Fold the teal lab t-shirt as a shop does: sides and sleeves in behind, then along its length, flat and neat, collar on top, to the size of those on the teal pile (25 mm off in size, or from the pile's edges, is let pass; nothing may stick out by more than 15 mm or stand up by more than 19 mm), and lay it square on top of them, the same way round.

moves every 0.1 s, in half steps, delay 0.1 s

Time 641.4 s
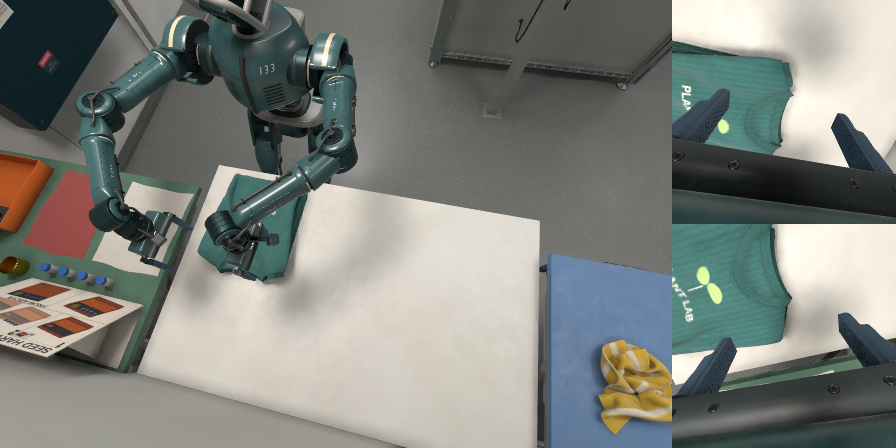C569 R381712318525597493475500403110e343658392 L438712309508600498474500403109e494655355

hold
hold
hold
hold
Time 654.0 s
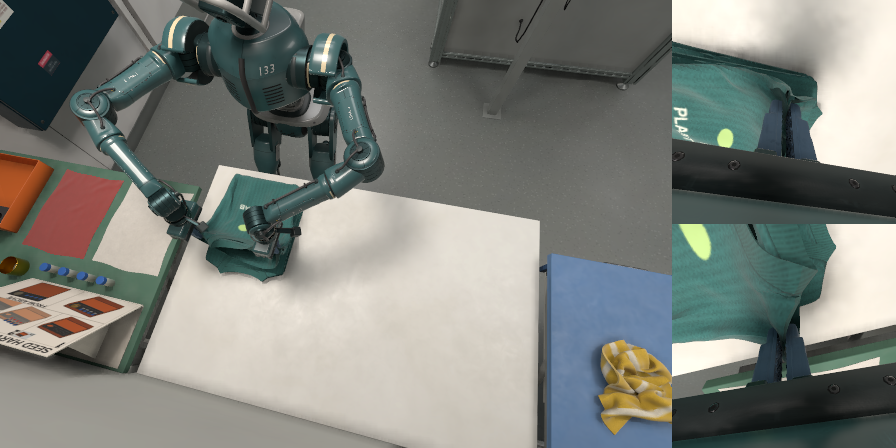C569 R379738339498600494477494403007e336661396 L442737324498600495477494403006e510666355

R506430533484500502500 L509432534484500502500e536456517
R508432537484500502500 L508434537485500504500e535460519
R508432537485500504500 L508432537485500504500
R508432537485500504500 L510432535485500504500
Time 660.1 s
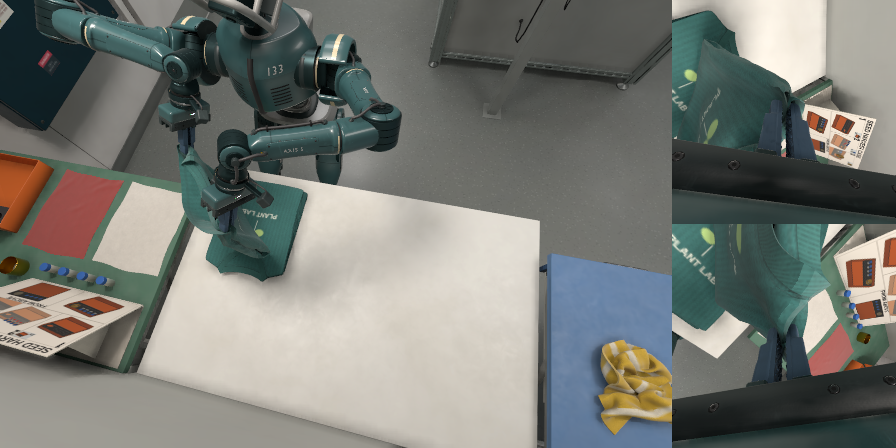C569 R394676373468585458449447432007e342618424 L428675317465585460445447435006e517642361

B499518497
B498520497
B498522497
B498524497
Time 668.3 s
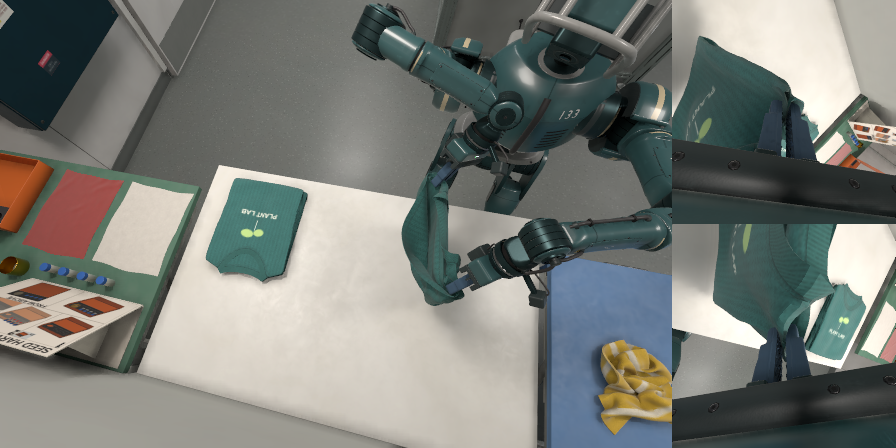C569 R553680346454585474426447458007e517619401 L553680281451585480422447467006e653646307

R494528505500512500500 L445526507500518500500
R494536505500512500500 L442534507500518500500
R492542503500512500500 L448542508500518500500
R496546501500510500500 L455546507498516501500
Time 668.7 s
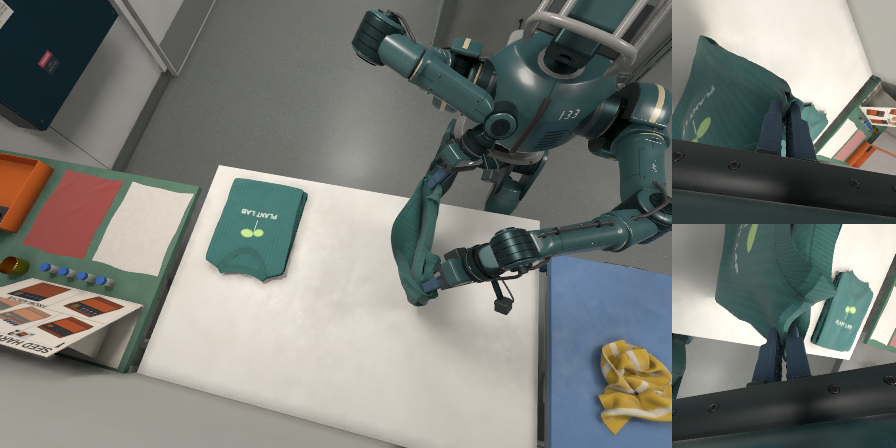C569 R551686347452585478423447465007e517620398 L541686283449585486418448477006e642651310

R500548500500508500500e507506477 L471548505498510501500
R506546501 L490546500
R516546498500502500500 L512546496500502500500
R528546493500502500500 L528546493500504500500e536518477
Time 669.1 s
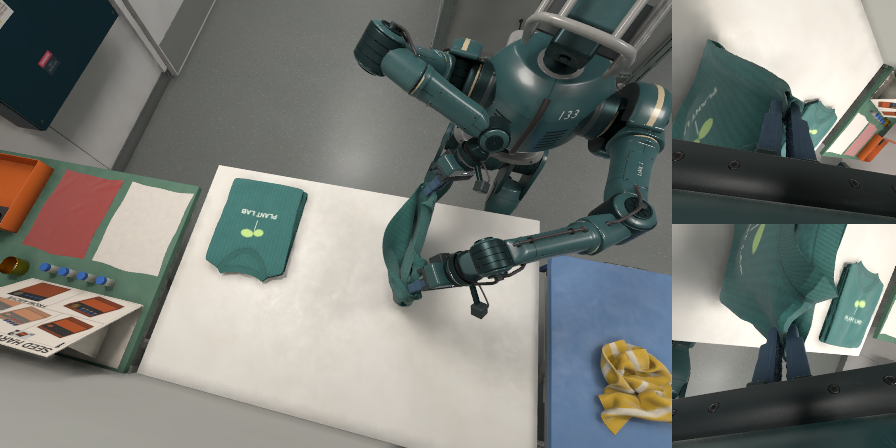C569 R551696347451585481421447469007e518622393 L536696284448585489417447483006e636658311

R541546491500504497500 L540546489500504500500e546514474
R547546489500504497500 L547546489500504497500
R547544489500504497500 L547544489500504497500
R545544490500504497500 L544542488500504497500
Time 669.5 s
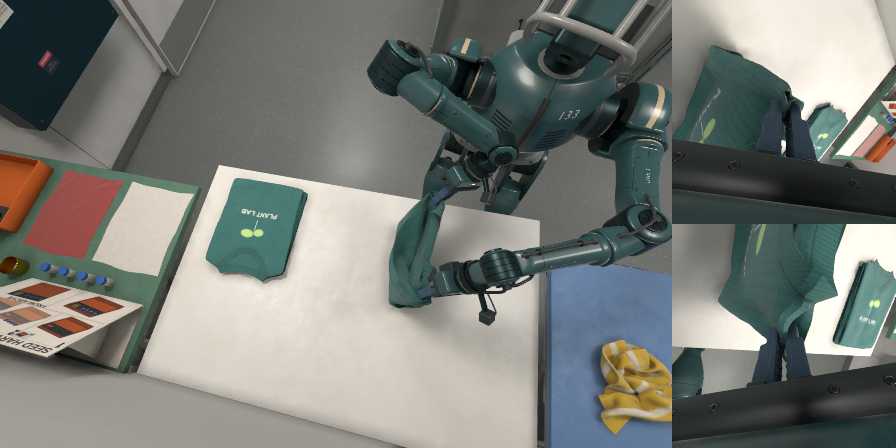C569 R561707345451586483419448471007e527625379 L546707281449586491416448486006e647663305

R544542491500506497500 L543540490500504497500
R544540491502506496500 L544540491500504497500
R545538490502506496500 L545540490500504497500
R547538489502504496500 L546538487502506496500
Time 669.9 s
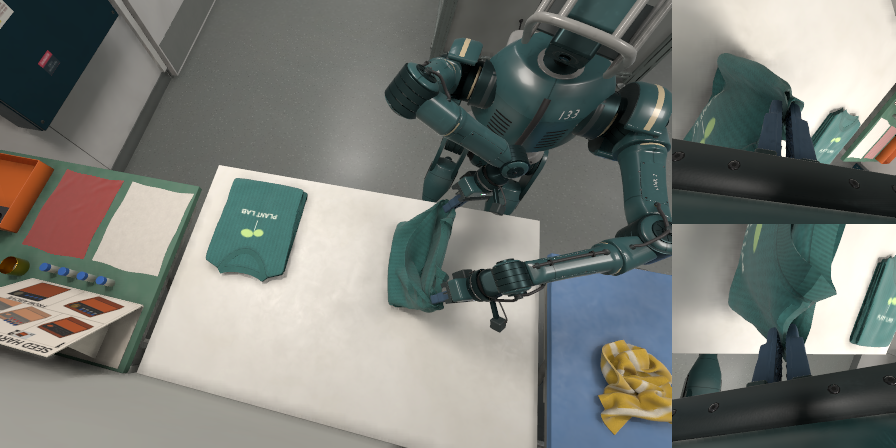C569 R570716343452587486417450474007e535629368 L555715279450586493414450488006e655667302

R548538490501504494500 L547538489501506494500
R545538490501506494500e544520466 L545538490501504494500e535510493
R545538490499506496500e544522466 L545540490499504496500
R545538490500506497500e543528467 L546538487500506497500
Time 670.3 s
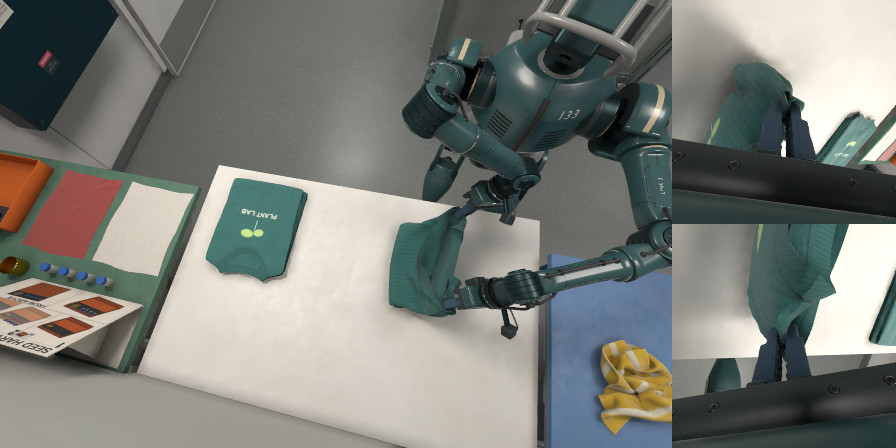C569 R579723341454588488415453477007e542633362 L564723277453588495412453490006e661670301

R545538490502506496500 L544538488502506496500
R544540491501506494500 L541538491501506494500
R541540491501504494500 L541540491499506496500
R539540492501504494500 L541540491499506496500
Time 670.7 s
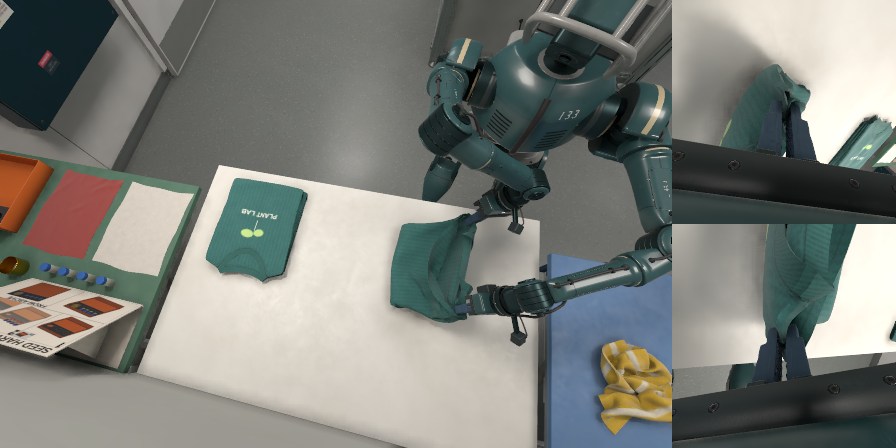C569 R588732338456589490413455480007e550640355 L573731275455589497411455494006e668673300

R541538491499506496500 L541540491501506494500
R538538490499506496500 L538538490501506494500
R538540490500504497500 L537540492500506497500
R537540492502504496500 L535540490500506497500
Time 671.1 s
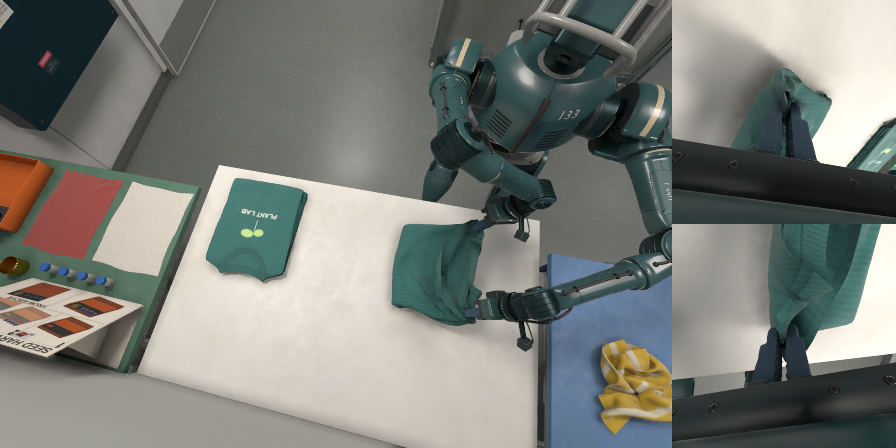C569 R596740336458591492411458484007e557647351 L581739273458591499409458498006e674678300

R537538492501504494500e522544486 L535538490499506496500e517510502
R535536493499504496500e512556486 L535536490499506496500e517508502
R535536493499504496500e509562485 L532536493500506497500e516512500
R535536493500506497500e510562490 L535538493500506497500
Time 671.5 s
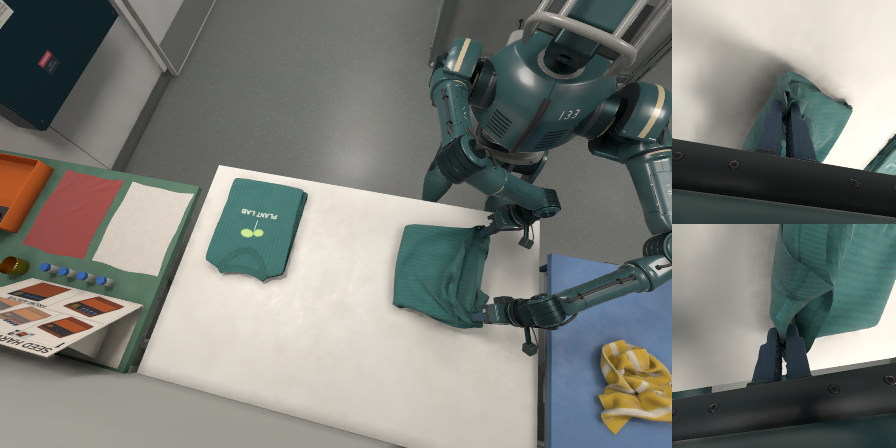C569 R604748335461592494409460486007e562656347 L589747271460592501408460502006e678680300

R531534491500506497500e509562493 L534536491500504497500
R532534493500504497500e509562495 L532534493500504497500
R532532493500504497500e512560499 L529532492499504496500e510510503
R531532494500504497500e513558500 L531532491
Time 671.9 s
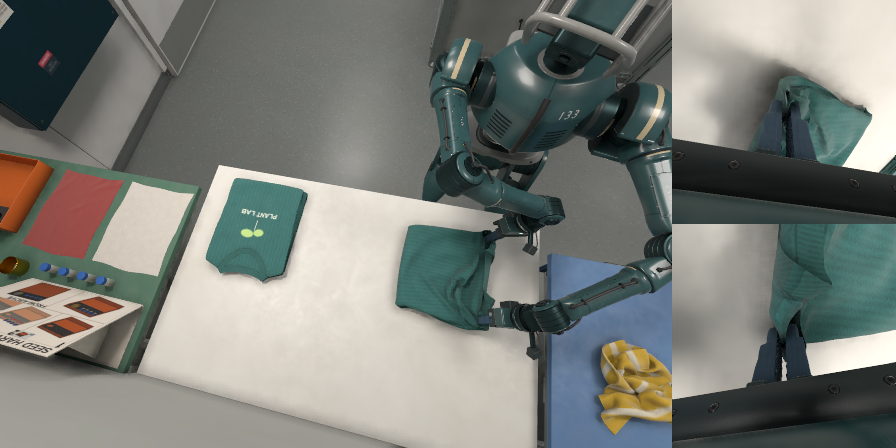C569 R611755333462593496408462489007e565670346 L596755270462592503408462505006e681684301

R528530493499504498500e512552503 L529528492499504498500
R528530493499504498500e516554505 L529530495
R528526493499504498500e519540505 L525526493500504500500
R525526496e518540506 L523528494
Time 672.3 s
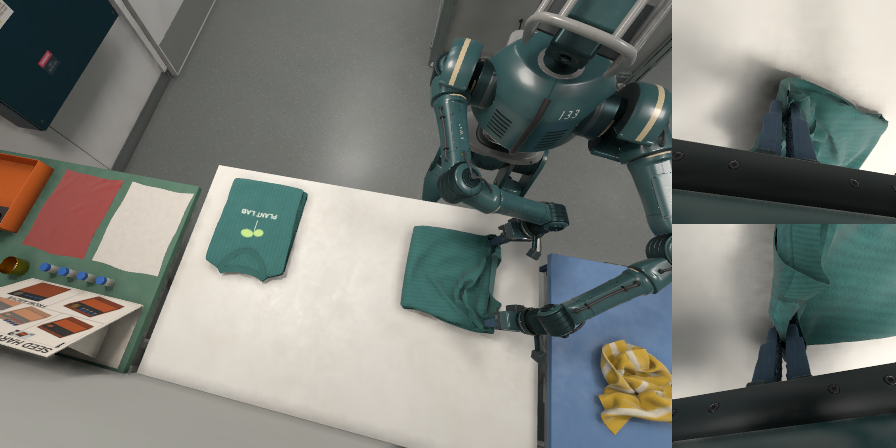C569 R617762331463593497407463493007e569684346 L602762268463593503407463508006e685687302

R523524494499502498500e515544509 L523526494500502497500
R522522496500504497500 L522522496
R513514497 L515514496
hold
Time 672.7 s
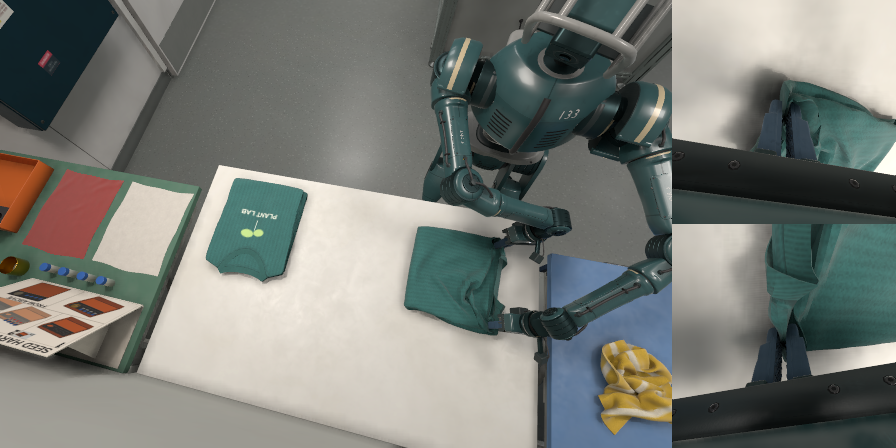C569 R621766330464593498407464495007e572690348 L606766267464593504407464509006e686689302

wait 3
L500502500
hold
hold
R506498498500500497507 L506500498500500497507
R512494496501500494519 L513498497499500496519
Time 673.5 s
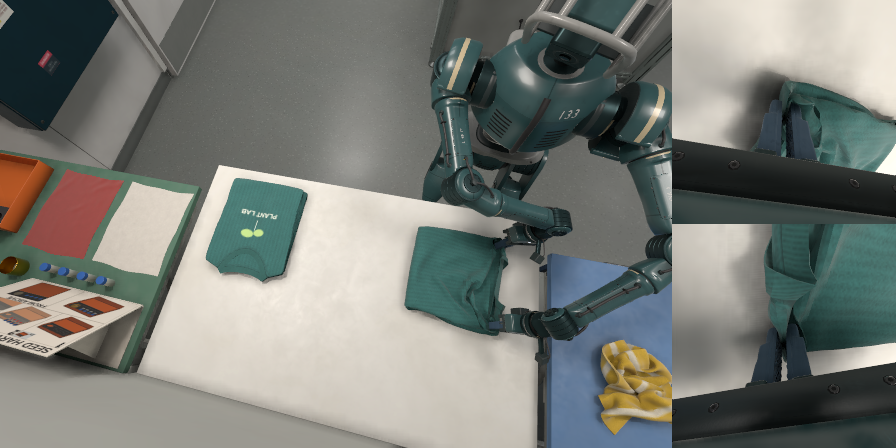C569 R622766330464593498407464495008e573690348 L607766267464593504407464509008e687689302

R516492495499504493500 L516494495498502494500
R519492495500508490508 L518492496498504491508
R525492496500508487500 L522492496499506486500
R528492493499508483500 L528492493498506481500
